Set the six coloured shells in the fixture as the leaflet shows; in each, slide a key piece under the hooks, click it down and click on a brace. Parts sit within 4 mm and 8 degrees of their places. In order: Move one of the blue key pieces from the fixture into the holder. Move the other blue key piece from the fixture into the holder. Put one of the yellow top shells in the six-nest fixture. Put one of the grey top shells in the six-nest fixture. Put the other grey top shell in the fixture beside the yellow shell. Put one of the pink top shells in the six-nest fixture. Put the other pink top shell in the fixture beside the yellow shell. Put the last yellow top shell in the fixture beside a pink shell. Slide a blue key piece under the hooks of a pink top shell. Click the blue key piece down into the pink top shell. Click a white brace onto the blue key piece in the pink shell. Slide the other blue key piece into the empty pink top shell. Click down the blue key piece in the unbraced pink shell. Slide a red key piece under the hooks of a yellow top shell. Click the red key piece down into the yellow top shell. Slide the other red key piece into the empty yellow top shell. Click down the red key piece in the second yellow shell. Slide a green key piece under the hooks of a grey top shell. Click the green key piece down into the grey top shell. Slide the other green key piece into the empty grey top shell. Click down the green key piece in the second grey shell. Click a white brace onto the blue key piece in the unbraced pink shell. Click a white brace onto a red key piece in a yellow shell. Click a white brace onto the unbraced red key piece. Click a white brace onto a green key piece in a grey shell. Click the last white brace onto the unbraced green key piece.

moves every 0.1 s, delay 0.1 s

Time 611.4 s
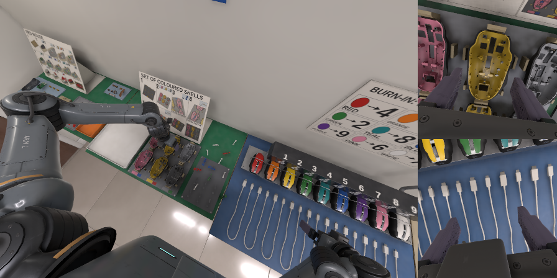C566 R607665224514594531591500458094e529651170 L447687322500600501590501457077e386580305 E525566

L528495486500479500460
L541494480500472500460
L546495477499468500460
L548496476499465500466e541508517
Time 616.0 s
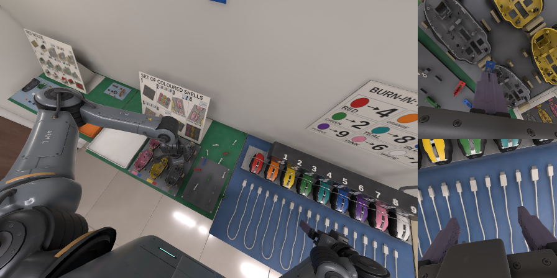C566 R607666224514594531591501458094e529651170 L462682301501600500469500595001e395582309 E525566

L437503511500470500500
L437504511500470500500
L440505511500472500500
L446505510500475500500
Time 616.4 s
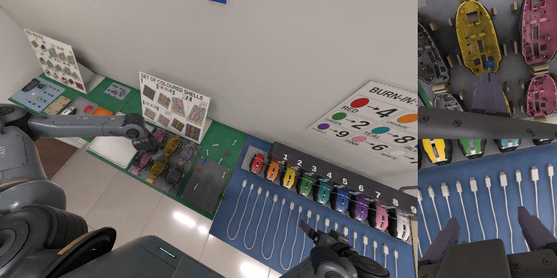C566 R607666224514594531591501458094e529651170 L430683306500600500426500568001e367577287 E525566

L456505508500479500500
L469504506500486500500
L483507504500492500500
L494514502
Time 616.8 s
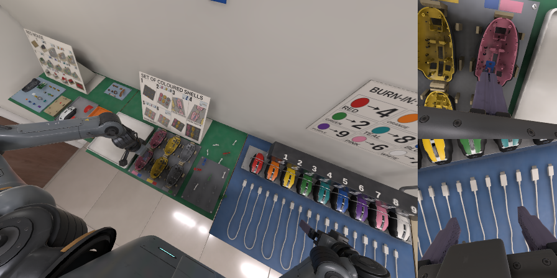C566 R607666224514594531591500458094e529651170 L413685310500600500411500545001e360574279 E525566

L499514500
L500507499
hold
hold
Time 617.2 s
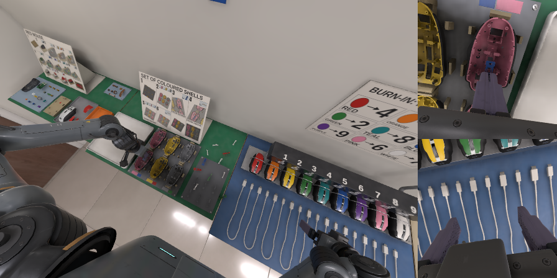C566 R607666224514594531591500458094e529651170 L412690309500600500410500544001e361575280 E525566

hold
L500503500503500499500
L500506499505500498500
L499506497504500498500
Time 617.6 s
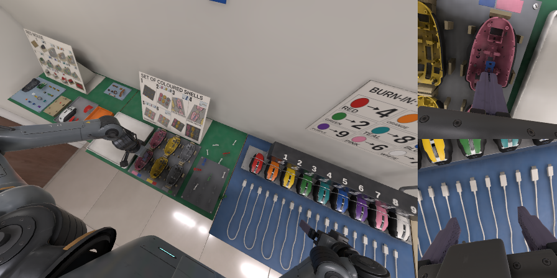C566 R607666224514594531591500458094e529651170 L412690310501600502410500544001e361575279 E525566

L498504498503500499500
L498503497
L498502495
L498500494498500500500
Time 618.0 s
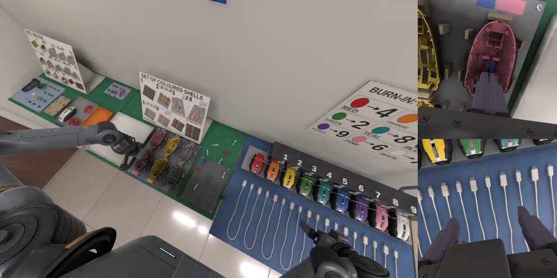C566 R607666224514594531591500458094e529651170 L411692308503600506410500544001e359574277 E525566

L497500494497500501500
L497500495496500502500
L498501495496500502500
L499502497
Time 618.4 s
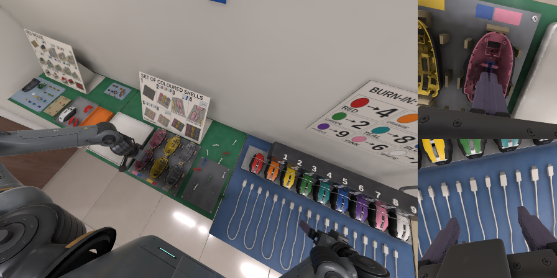C566 R607666224514594531591500458094e529651170 L410693306501600502410500544001e359574277 E525566

hold
L499502499499500500500
L500501500
hold
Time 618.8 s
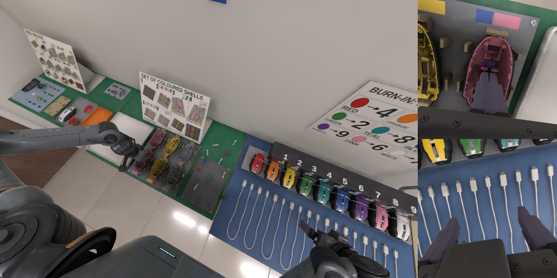C566 R607666224514594531591500458094e529651170 L410693305500600500410500544001e360575278 E525566

hold
L500500500500500500510
L500500500500500500506
hold
hold
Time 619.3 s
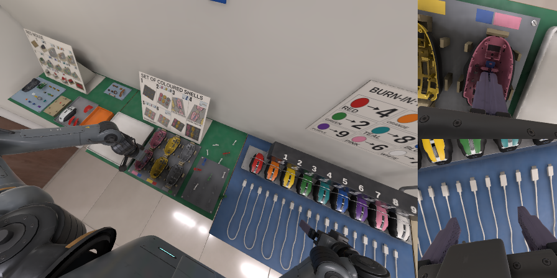C566 R607666224514594531591500458094e529651170 L410693305500600500410500544006e360575279 E525566

hold
hold
hold
hold
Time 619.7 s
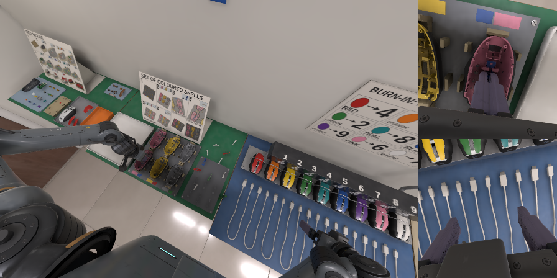C566 R607666224514594531591500458094e529651170 L410693305500600500410500544004e360575279 E525566

L500496500
L500493499
L500494497
L500497495
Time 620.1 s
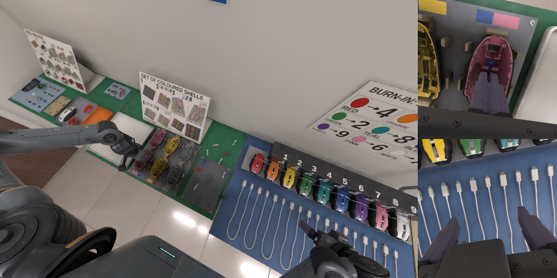C566 R607666224514594531591500458094e529651170 L410691305500600500410500544004e359574277 E525566

L500500493
L500502493
L500504496
L500506499
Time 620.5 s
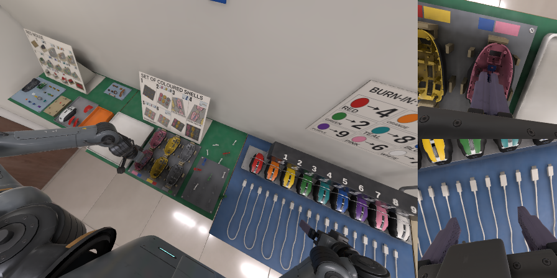C566 R607666224514594531591500458094e529651170 L410692302500600500410500544004e359574277 E525566

L500509500
L500512498
L500512498
L500510498
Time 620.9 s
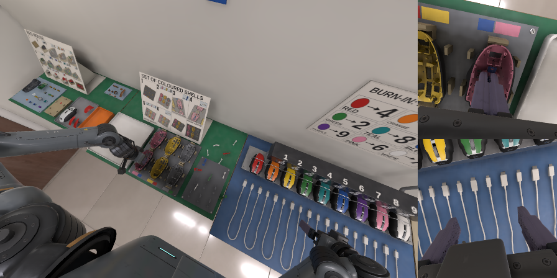C566 R607666224514594531591501458094e529651170 L410693302500600500410500544004e359574277 E525566

L500504498
L500496499
L500490499
L500487500
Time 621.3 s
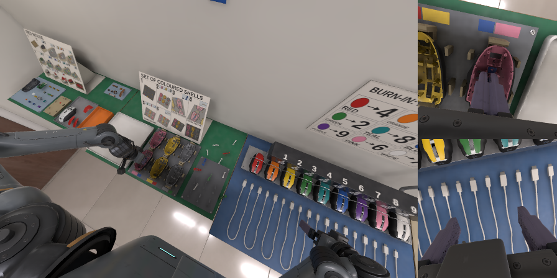C566 R607666224514594531591500458094e529651170 L410692302500600500410500544004e359574276 E525566

L500492501
hold
hold
hold
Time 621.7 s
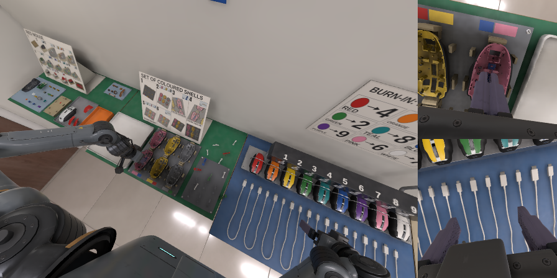C566 R607666224514594531591500458094e529651170 L410688302500600500410500544004e358573275 E525566

L514498502500512500520
L530495504500525500500
L543494506500535500500e520510531
L550495507500541500500e529510539
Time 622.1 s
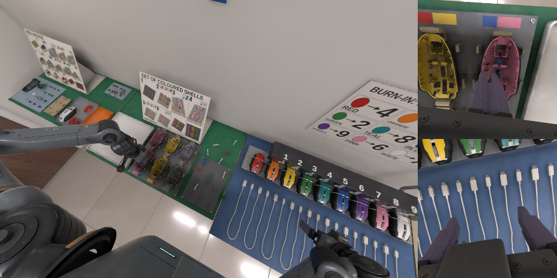C566 R607666224514594531591500458094e529651170 L416687303500600500420500560004e360575279 E525566

L552495508501543500500e535509541
L552497507500543500500
L552498506500543500500
L552498507500543500500
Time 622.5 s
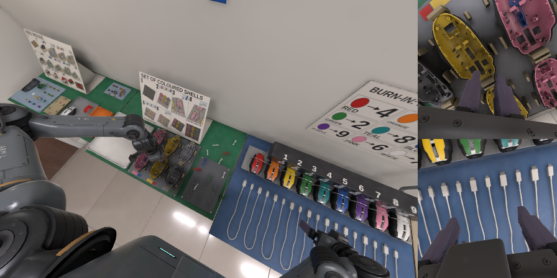C566 R607666224514594531591500458094e529651170 L438685306500600500472500596024e375579296 E525566

L551499507500544500500
L552500507500543500500
L552502507500543500500e554501525
L552503507500543500500
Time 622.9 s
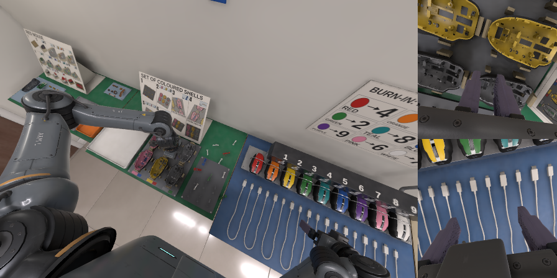C566 R607666224514594531591500458094e529651170 L462685309500600500538500592024e396582310 E525566

L552503507500543500500
L550504506500543500500
L547505506500540499500
L542505506500535499500
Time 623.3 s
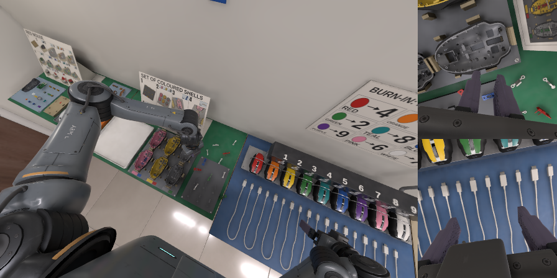C566 R607666224514594531591500458094e529651170 L487687312499600500591501542024e425583318 E525566

L531504504501526500500
L520502503501517500500e522495501
L509501501500508499500
hold
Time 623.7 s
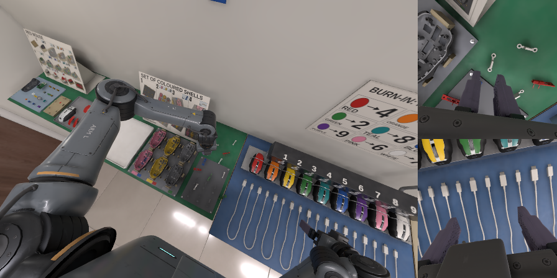C566 R607665224514594531591500458094e529651170 L499688313500600500600500508024e436582318 E525566

L499500500500500500500
hold
L500503501500500500490
L499515505
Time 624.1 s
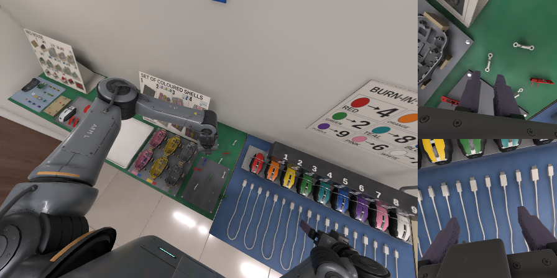C566 R607665224514594531591500458094e529651170 L499688313500600500600500508024e436582318 E525566

L499525508500501500500
L499523505
L500514502
L500506501
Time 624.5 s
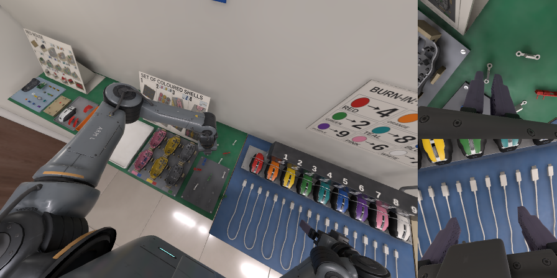C566 R607665224514594531591500458094e529651170 L499696316500600500600500507014e438587317 E525566

hold
hold
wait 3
L500500500500500500486
hold
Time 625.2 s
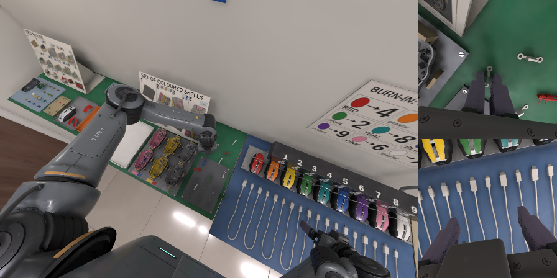C566 R607665224514594531591500458094e529651170 L499698316500600500600500507014e438587317 E525566

hold
hold
hold
hold
L500495500
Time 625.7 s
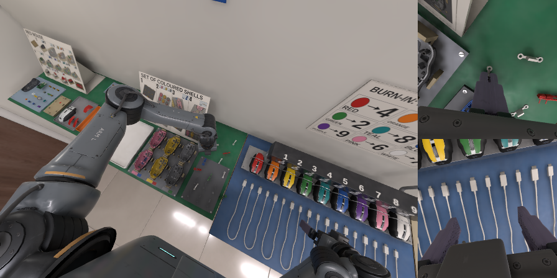C566 R607665224514594531591500458094e529651170 L499698316500600500600500507002e438587317 E525566

L500487500
L500479500
L500473500
L491477499500496500500
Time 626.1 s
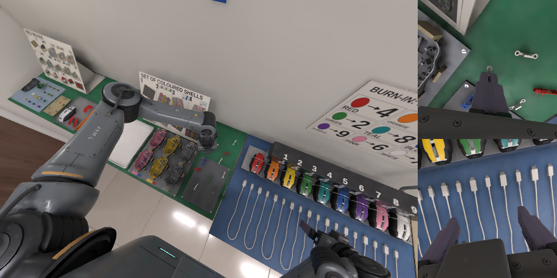C566 R607665224514594531591500458094e529651170 L499691316500600500600500507002e435583318 E525566

L476486498500490500500
L460493496500484501500
L449495495499479501500e451493496
L443495495499477500500
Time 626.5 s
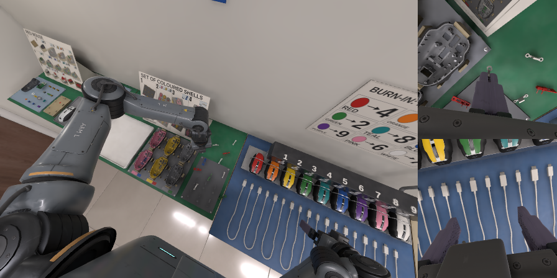C566 R607665224514594531591500458094e529651170 L489685315500600501598500521002e425581318 E525566

L442496495500476500500
L442498494500476500500
L443499493500477500500
L443500494500477500500
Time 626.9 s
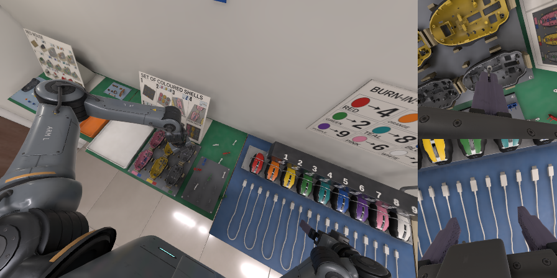C566 R607665224514594531591501458094e529651170 L464683313500600500584500555002e399579312 E525566

L443501495499476500500e451494468
L443503495499476500500e454492465
L442504494500476500500
L445505494500478501500
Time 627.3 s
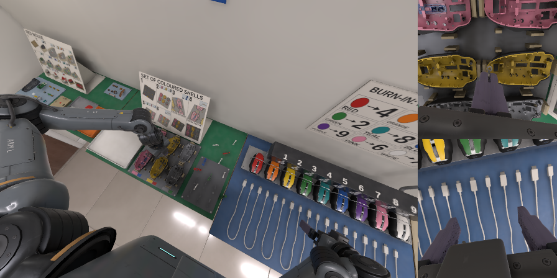C566 R607666224514594531591501458094e529651170 L438684311500600500558500581002e376576298 E525566

L450506495500480501500
L460505497500483500500
L472504497500488500500
L484505498500493500500
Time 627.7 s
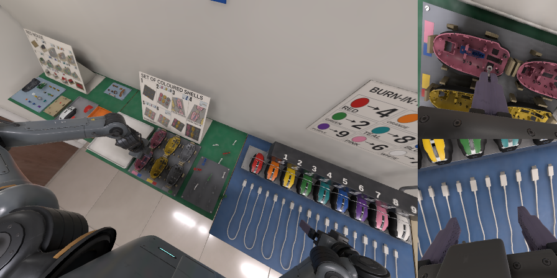C566 R607666224514594531591501458094e529651170 L417686308500600500531500595002e362574282 E525566

L494508500
L498508500
L500504500
hold
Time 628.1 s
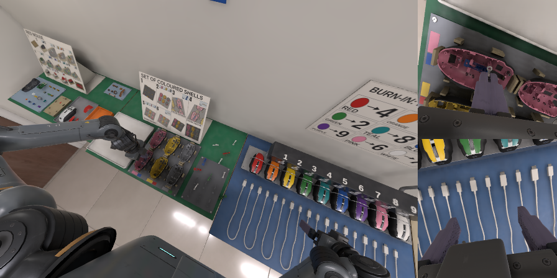C566 R607666224514594531591500458094e529651170 L412689308500600500524500597002e361574280 E525566

hold
L501501500
hold
L501501500
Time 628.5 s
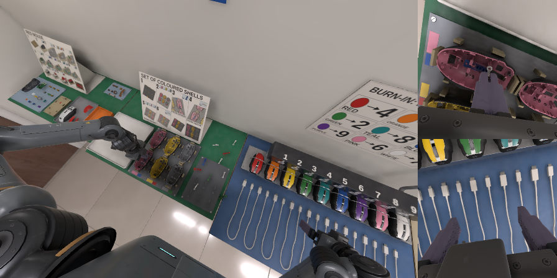C566 R607666224514594531591500458094e529651170 L412690308500600500525500597002e361574280 E525566

L500502501
L500504500
L500504500
L500503500
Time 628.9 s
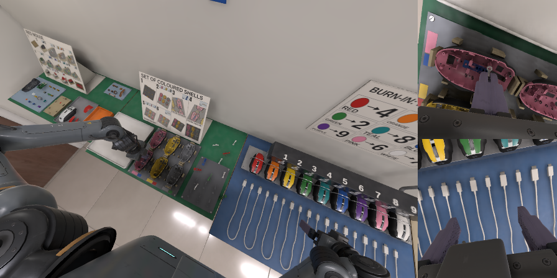C566 R607666224514594531591500458094e529651170 L412691308500600500525500597002e361575281 E525566

hold
hold
hold
L500502500
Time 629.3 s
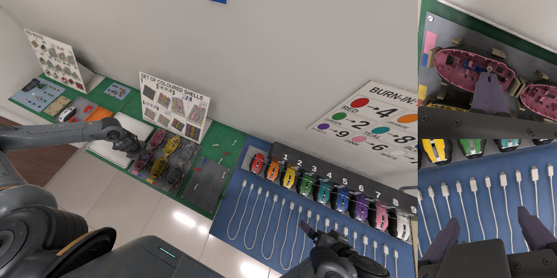C566 R607666224514594531591500458094e529651170 L412691308500600500525500597002e362575281 E525566

L500505500
L500506500
L500508500
hold
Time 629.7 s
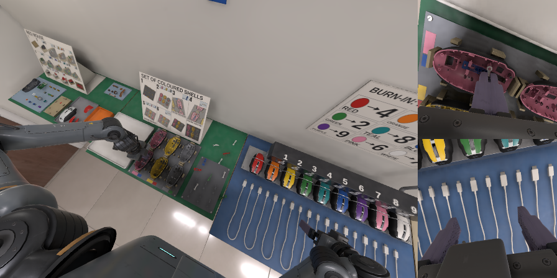C566 R607666224514594531591500458094e529651170 L413692308500600500525500597002e362575281 E525566

hold
L500503499501500500500
L500500499
L500499500
hold
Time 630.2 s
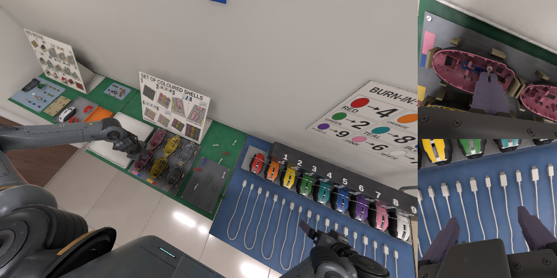C566 R607666224514594531591500458094e529651170 L412692308500600500525500597002e362575281 E525566

hold
L500500500
L500500500500500500522
hold
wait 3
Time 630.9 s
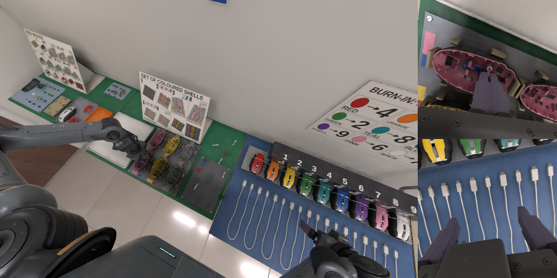C566 R607666224514594531591500458094e529651170 L412692308500600500525500597005e362575281 E525566

hold
L500497500
L500490500
L508488499500496500500
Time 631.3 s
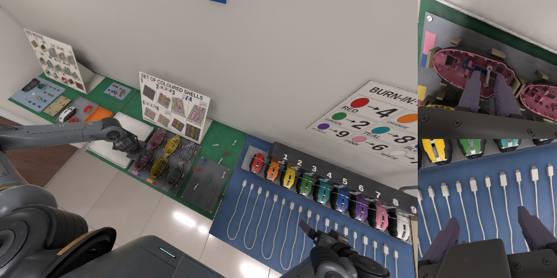C566 R607666224514594531591500458094e529651170 L412691308500600500525500597024e361575281 E525566

L523491499500489500500
L539494499500483500500
L550495498500478500500e529506536
L555495498499475500500
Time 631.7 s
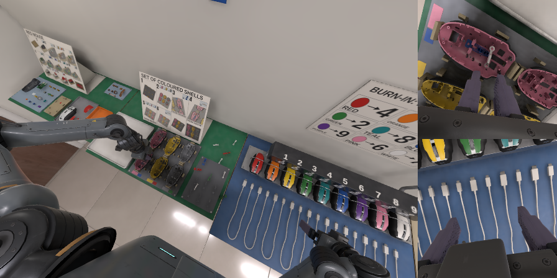C566 R607666224514594531591500458094e529651170 L425687307500600501505499600024e368576290 E525566

L556495499500473500500
L556497497500473500500
L556499497500474500500
L555500498500474500500
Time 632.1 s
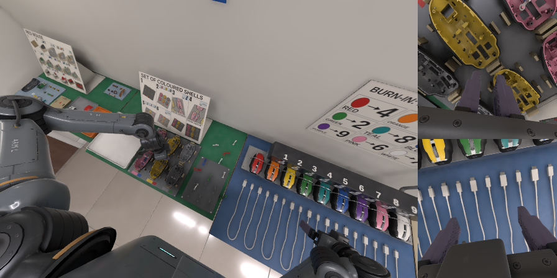C566 R607665224514594531591500458094e529651170 L449685306500600500466500594024e388580306 E525566

L556501498500473500500e552511525
L556503498499473500500e555510521
L556504498500473500500e555511516
L553505498500475500500e551513510
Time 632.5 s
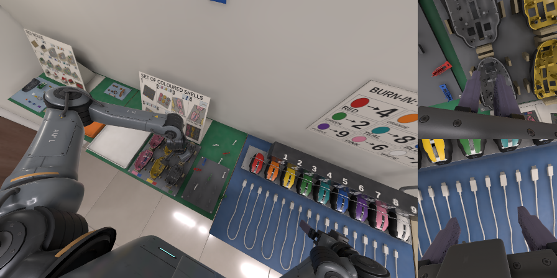C566 R607666224514594531591500458094e529651170 L471685306500600500435500576024e406584313 E525566

L548505498500477499500e546512505
L539505498500481499500
L528504499500487500500
L515503499500493500500
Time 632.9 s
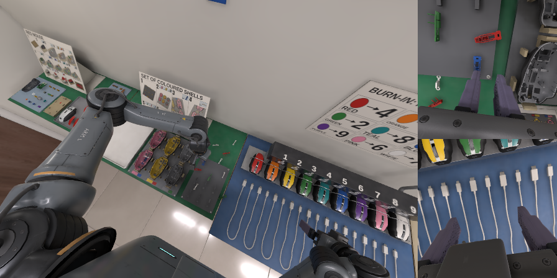C566 R607666224514594531591500458094e529651170 L492688305500600500413500549024e426590316 E525566

hold
hold
hold
hold
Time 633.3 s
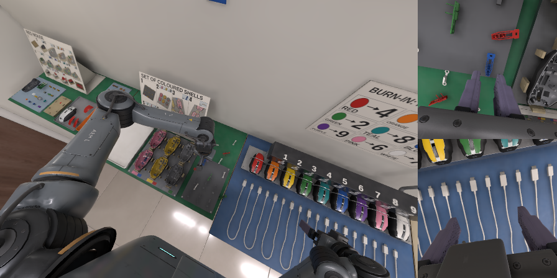C566 R607666224514594531591500458094e529651170 L496689304500600500410500544024e430591316 E525566

L498508499500498500490
L496516497500496500500
L497516497
L499511499
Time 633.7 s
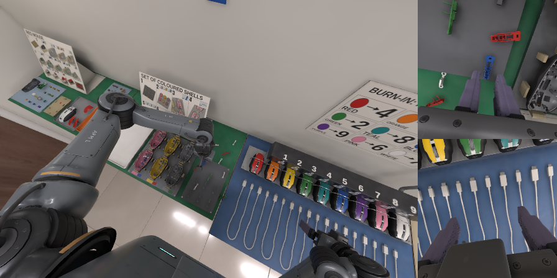C566 R607666224514594531591500458094e529651170 L495693304500600500409500541024e430594315 E525566

L500505501
hold
hold
hold
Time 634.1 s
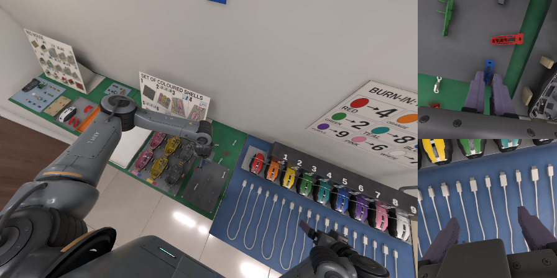C566 R607666224514594531591500458094e529651170 L495695304500600500409500541014e430595315 E525566

hold
hold
L500500500500500500486
hold
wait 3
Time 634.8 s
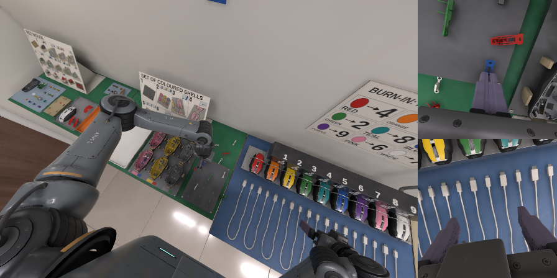C566 R607666224514594531591500458094e529651170 L495695304500600500409500541001e430595315 E525566

hold
L500496500
L500489500
L500482500
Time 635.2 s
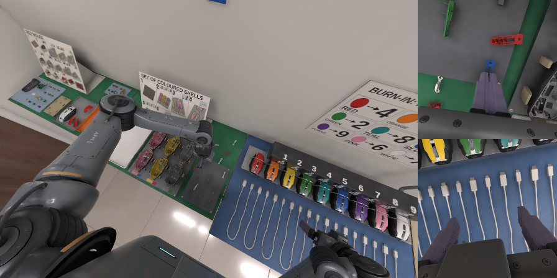C566 R607666224514594531591500458094e529651170 L495693304500600500409500541001e429594315 E525566

L500477500
L492480505
L478487513e478486502
L464492520
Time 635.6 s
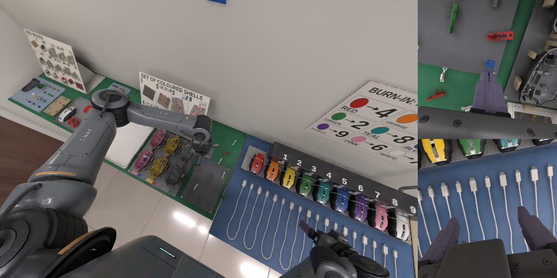C566 R607666224514594531591500458094e529651170 L491684306500600500409500541001e424588316 E525566

L453494526
L448495528500501500500
L447496529
L448498529500501500500e458487486
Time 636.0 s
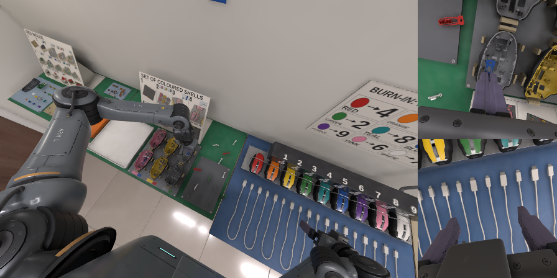C566 R607666224514594531591501458094e529651170 L472682317500600500409500541001e408585314 E525566

L448500530
L448501530500501500500
L447503529
L450505528
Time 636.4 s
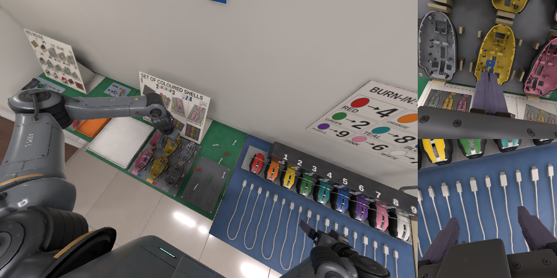C566 R607665224514594531591501458094e529651170 L449682330500600500410500543001e390580307 E525566

L455506525
L463506521500501500500e488494492
L474505515e493496495
L486507509e498501498
